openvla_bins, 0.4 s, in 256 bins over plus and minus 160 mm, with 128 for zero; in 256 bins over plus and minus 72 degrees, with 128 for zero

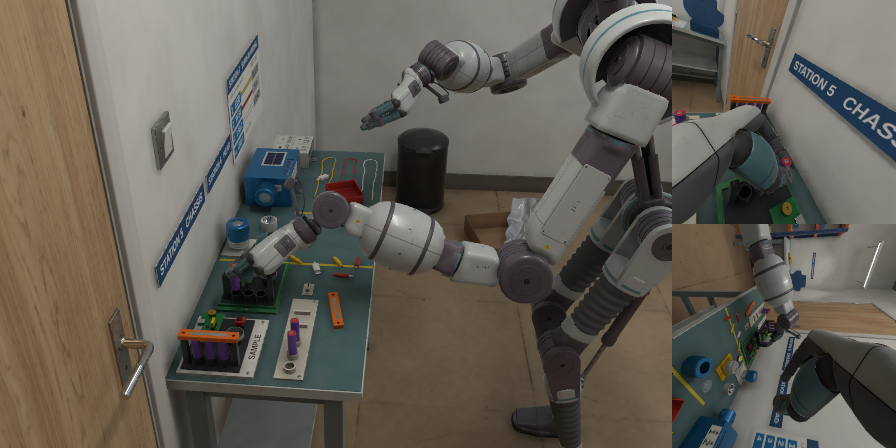R 82 -264 1830, -84 44 31, -10 43 -89, 12, tips 21 35 153, 23 81 154, 9 54 92. L -223 99 1580, -72 37 59, 34 -55 76, 3, tips 22 -41 153, 24 -74 154, 9 -56 78. Base. Camera 1807, -1 -85 -52

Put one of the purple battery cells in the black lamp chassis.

128 128 128 128 128 128 25 128 128 128 128 128 128 128 128 128 128 134 131 127 128 127 0 128 128 128 128 128 128 128 128 128 128 128 128
